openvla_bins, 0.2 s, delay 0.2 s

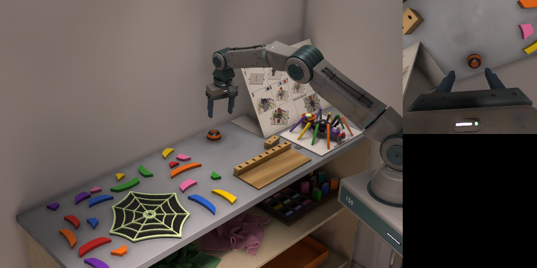R 71 -82 2132, -5 82 57, -91 20 -36, 71. Base. Camera 1108, 0 -87 -50

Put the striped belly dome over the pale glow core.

127 139 135 129 126 126 166 128 128 128
